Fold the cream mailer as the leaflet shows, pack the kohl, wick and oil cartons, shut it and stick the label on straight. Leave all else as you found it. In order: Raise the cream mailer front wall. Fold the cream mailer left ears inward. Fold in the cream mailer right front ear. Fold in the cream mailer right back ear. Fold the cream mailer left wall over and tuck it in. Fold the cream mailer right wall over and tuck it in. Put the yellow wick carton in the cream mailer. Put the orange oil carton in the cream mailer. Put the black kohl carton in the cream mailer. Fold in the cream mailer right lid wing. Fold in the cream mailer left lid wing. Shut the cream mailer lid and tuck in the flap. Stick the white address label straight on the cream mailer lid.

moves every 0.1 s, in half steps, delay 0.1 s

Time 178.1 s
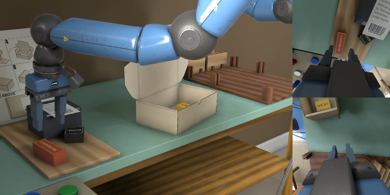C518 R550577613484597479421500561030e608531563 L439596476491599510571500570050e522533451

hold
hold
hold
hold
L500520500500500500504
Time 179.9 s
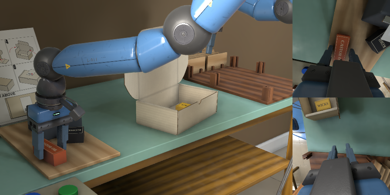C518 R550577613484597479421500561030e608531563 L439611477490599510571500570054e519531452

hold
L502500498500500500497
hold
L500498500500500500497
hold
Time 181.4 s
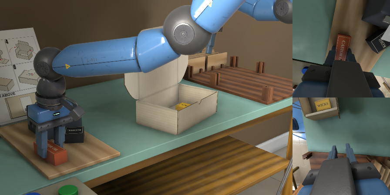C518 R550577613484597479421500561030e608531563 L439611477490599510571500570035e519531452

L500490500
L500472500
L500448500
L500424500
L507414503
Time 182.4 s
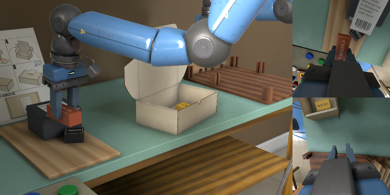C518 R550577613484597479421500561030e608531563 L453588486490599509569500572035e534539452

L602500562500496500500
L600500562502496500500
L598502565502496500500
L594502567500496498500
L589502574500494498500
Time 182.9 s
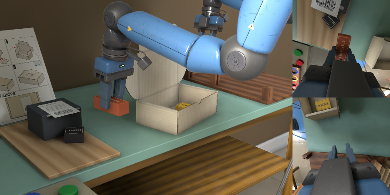C518 R550577613484597479421500561030e608531563 L480588503489599509566501575035e551545453

L584504581
L581504585502496500500
L579504588502494500500
L580504592
L580504596500496498500
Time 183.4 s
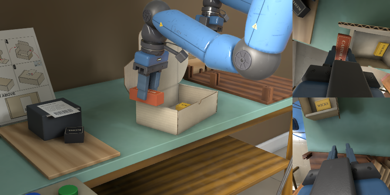C518 R550577613484597479421500561030e608531563 L503590527489599508562501578035e557545459

L566508577500496498500
L539516545502498500500
L514516516
L503508504
hold
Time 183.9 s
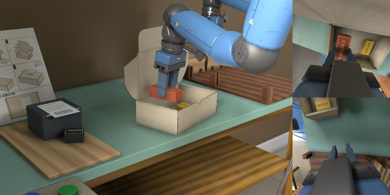C518 R550577613484597479421500561030e608531563 L513593538489599508561500579035e558544464

hold
hold
L500498500
hold
hold
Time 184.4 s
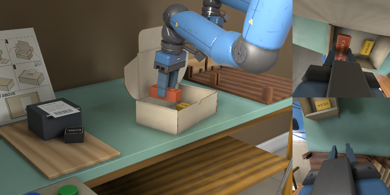C518 R550577613484597479421500561030e608531563 L513593538489599509561500579035e558544464

hold
L500498498
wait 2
L500514498
L500534498
L500558500
L500572500
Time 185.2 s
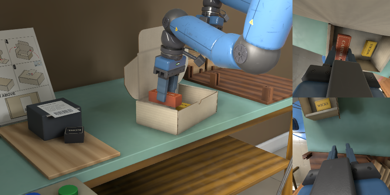C518 R550577613484597479421500561030e608531563 L513600538489599508561500579035e558544463

L500568500500502500500
L500552500
L500532500
L500516498
hold
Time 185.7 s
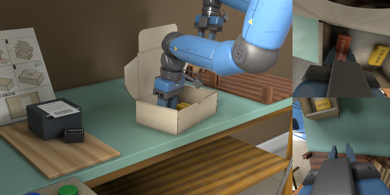C518 R550577613484597479421500561030e608531563 L512613538489599508561500579035e557544464

L502500500
hold
hold
L500500500500500500509
hold
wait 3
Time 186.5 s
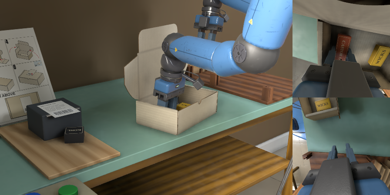C518 R550577613484597479421500561030e608531563 L513613538489599508561500579044e557544464

hold
L500496500
L500478500
L500454498
L500428498
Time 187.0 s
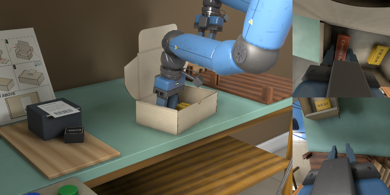C518 R550577613484597479421500561030e608531563 L512608538489599509562500579044e558544463

L495412497
L473424480505510503500
L446448459511520507500
L419472441518528510500
L401486429520536511500
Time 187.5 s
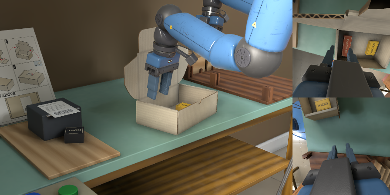C518 R551577614484597479421500561030e608531563 L501591530486597518572497570044e558546457

L394494422522538511500
L394494422522538513500
L396494424520538515500
L398492426520538513500
L398492424522538513500
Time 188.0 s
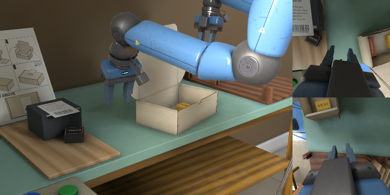C518 R550577613484597479421500561030e608531563 L473589509487589543592494538044e551546448

L398494424522538513500
L409506430518534514500
L423520440516528512500
L454540464509518507500
L486548488
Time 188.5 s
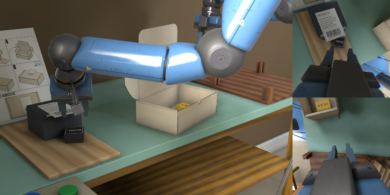C518 R550577613484597479421500561030e608531563 L451594492494580560599499511044e533540444

L502532500
L502510502
hold
hold
hold
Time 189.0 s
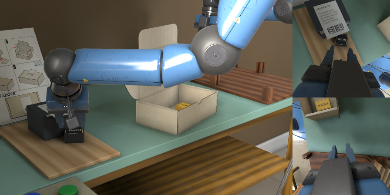C518 R550577613484597479421500561030e608531563 L451598492494580560599500510044e532540444

L502500500500500500523
hold
hold
hold
hold
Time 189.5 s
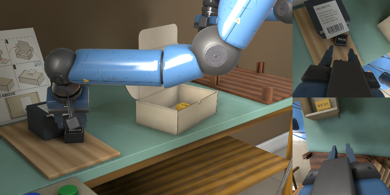C518 R550577613484597479421500561030e608531563 L451598492494580560599500510064e533540444

hold
L500500502
L499508508
L496520517
L496532527
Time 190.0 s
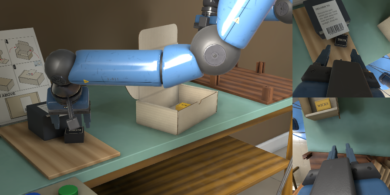C518 R550577613484597479421500561030e608531563 L451600494494580560599500510067e532539445

L497538533
L496538531
L498534527
L497524519
L500516512
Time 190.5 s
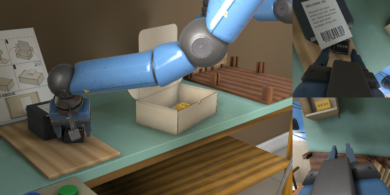C518 R550577613484597479421500561030e608531563 L450610502494580560599500510067e527536449

L499508506
hold
hold
hold
L502498498500500500497
L500498498500500500496
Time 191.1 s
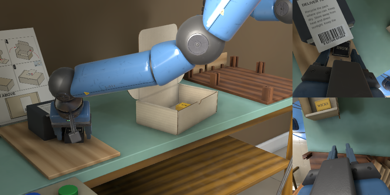C518 R550577613484597479421500561030e608531563 L450611503494580560599500510067e526536449

L500500500
hold
L500500500500500500497
hold
L500498500500500500497
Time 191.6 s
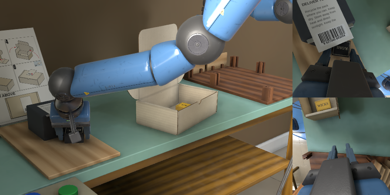C518 R550577613484597479421500561030e608531563 L449611503494580560599500510060e526536449

hold
L502500500500500500497
hold
L500498500500500500497
hold
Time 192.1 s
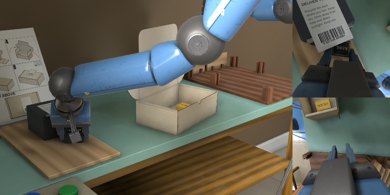C518 R550577613484597479421500561030e608531563 L450611503494580560599500510051e526536449

L500500500500500500497
hold
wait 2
L501494496
L504484487
L516474473
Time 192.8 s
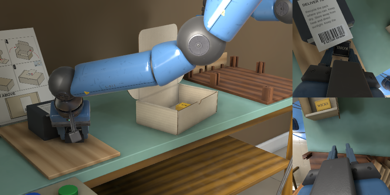C518 R550577613484597479421500561030e608531563 L450609501494580560599500510050e527537449

L538466454
L560458455500496500500
L571450476500488500500
L582446506500478500500
L590444536502468500500
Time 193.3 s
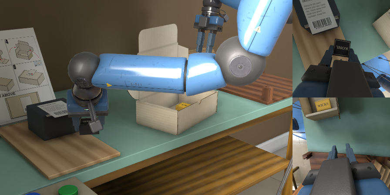C518 R550577613484597479421500561030e608531563 L466597494488580558598500520050e551546443

L591448558502464500500
L589458570500464500500
L584470579502466500500
L578486590502470500500
L572496597502472500500
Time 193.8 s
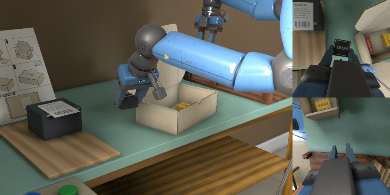C518 R551577613484597479421500561030e608531563 L490588514469580551586501550050e572549438

L573500599502472500500
L573504601502474500500
L573504603502474500500
L575502602502472498500
L578504604502470498500
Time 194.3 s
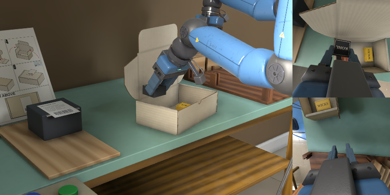C518 R550577613484597479421500561030e608531563 L510589542457580542570501571050e569549445

L565510584502476500500
L537518547500488500500
L512518516500496498500
L502508502
hold
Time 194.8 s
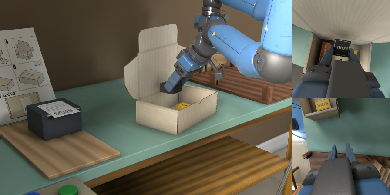C518 R550577614484597479421500561030e608531563 L519592554452580537561501579050e567547455

L500500498
hold
hold
hold
L500516500
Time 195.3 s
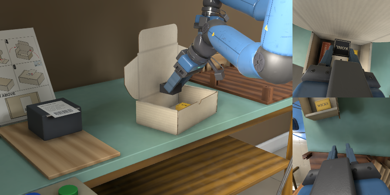C518 R550577614484597479421500561030e608531563 L519592554452580537561500579050e567547455

L500536500
L502556500
L502572500
L500568500
L500552500
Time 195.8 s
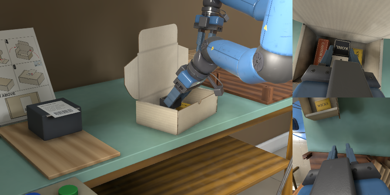C518 R550577613484597479421500561030e608531563 L519608554452580537561500579050e567547456

L500532498
L502516498
L502506500
hold
hold
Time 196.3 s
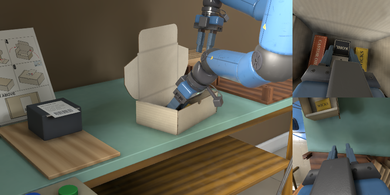C518 R550577613484597479421500561030e608531563 L519612554452580537561500579050e567547457

L500502500
R500500500500500500514 L500502500500500500509
hold
hold
hold
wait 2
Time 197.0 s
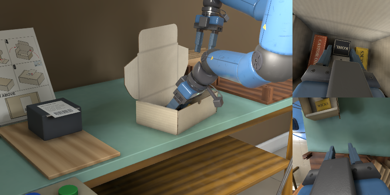C518 R550577613484597479421500561044e608531563 L519613554452580537561500579059e567547457

L500496500
L500480500
L502458498
L500432498
L497416496500502500500
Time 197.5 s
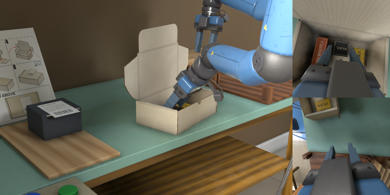C518 R550577613484597479421500561044e608531563 L519604554452580537561500579059e567547455

L490422483496512499500
L477438467492526499500
L462456447490540497500
L454470432487550496500
L451476428486554498500
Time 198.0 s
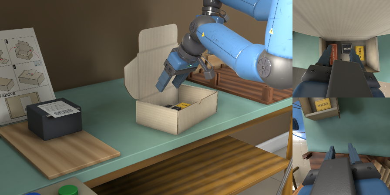C518 R550577613484597479421500561044e608531563 L511588543466584543581503558059e567548447

L449476428484554498500
L451476426484554498500
L451476428486554498500
L453478438486554498500
R495498497 L452480450486552498500
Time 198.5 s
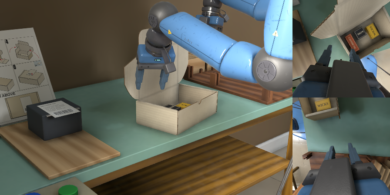C518 R550577613484597479421500561044e608531563 L498582523491590543599506509059e562548447

R470494474498500498500 L451482469483552496500
R444492449497500496500 L447482485483554496500
R434496433497500494500 L441482500484556498500
R435500428 L443484512484556498500
R447502437 L453486523485552496500
